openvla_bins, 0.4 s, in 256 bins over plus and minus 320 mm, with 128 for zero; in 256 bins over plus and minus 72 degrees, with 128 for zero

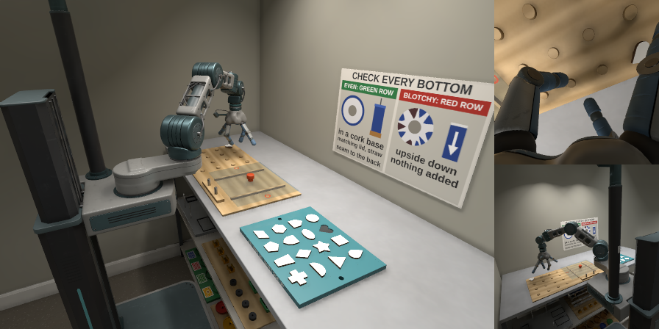R -55 -121 1449, 1 92 39, 71 -28 65, 41, tips 0 -30 158, 124 0 138, 0 30 158, -124 0 138. Base. Camera 558, -1 -92 -40

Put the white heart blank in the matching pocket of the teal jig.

113 115 166 128 124 126 65 128 128 128 128 128 128 128 128 128 128 128 128 128 128 128
